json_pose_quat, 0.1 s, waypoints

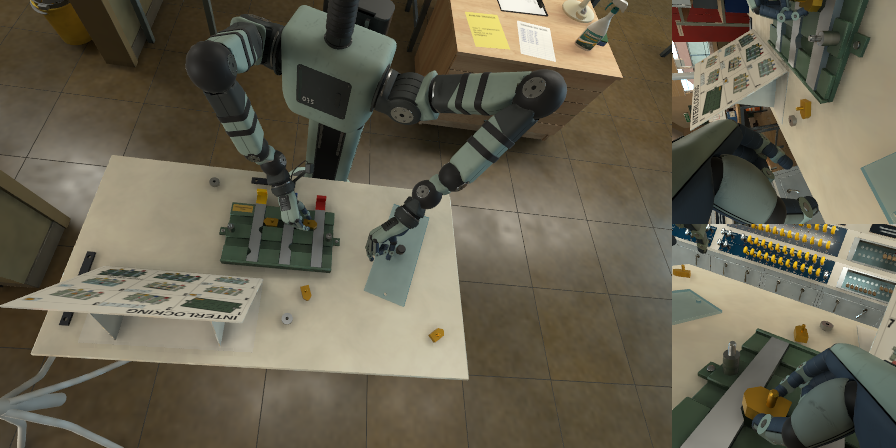R 384 81 44, -12 57 -81, 96 27 5, 11, tips 14 22 104, 13 53 105, 6 38 53, -9 36 47. L 430 302 126, 56 29 -77, -47 88 -1, 20, tips 13 -17 104, 13 -61 105, 5 -37 62, -8 -34 55. Base. Camera 761 193 923, -42 -3 -91, -36 93 13
{"right": {"position": [0.384, 0.081, 0.044], "rotation": [0.229, -0.570, -0.763, -0.203], "gripper": 0.011, "thumb": [0.014, 0.022, 0.104], "index": [0.013, 0.053, 0.105], "middle": [0.006, 0.038, 0.053], "ring": [-0.009, 0.036, 0.047]}, "left": {"position": [0.430, 0.302, 0.126], "rotation": [0.329, -0.231, 0.912, 0.078], "gripper": 0.020, "thumb": [0.013, -0.017, 0.104], "index": [0.013, -0.061, 0.105], "middle": [0.005, -0.037, 0.062], "ring": [-0.008, -0.034, 0.055]}, "base": [0.000, 0.000, 0.000]}

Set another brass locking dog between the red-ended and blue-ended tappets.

{"right": {"position": [0.384, 0.082, 0.043], "gripper": 0.000, "thumb": [0.014, 0.036, 0.100], "index": [0.015, 0.040, 0.101], "middle": [0.005, 0.038, 0.053]}, "left": {"rotation": [0.332, -0.228, 0.912, 0.078], "index": [0.013, -0.062, 0.105], "middle": [0.005, -0.036, 0.062]}}
